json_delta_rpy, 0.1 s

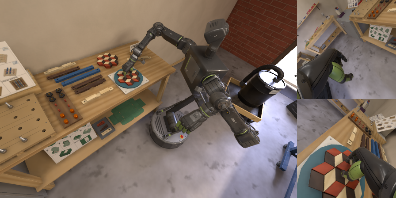R 537 -196 54, -1 0 -100, 86 50 -1, 17, tips 15 25 124, 15 69 125, 6 45 63, -10 43 55, -22 42 50. L 335 430 282, 1 0 -100, -97 -26 -1, 29, tips 14 -16 124, 15 -77 125, 6 -43 74, -10 -41 66, -21 -39 59. Base. Camera 647 678 889, -23 -57 -79, -97 20 14

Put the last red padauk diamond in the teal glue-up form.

{"right": {"grip": 0.03, "thumb": {"thumb_x": -0.9, "thumb_y": -6.0, "thumb_z": 1.5}, "index": {"index_x": -0.7, "index_y": 5.3, "index_z": 1.4}}}
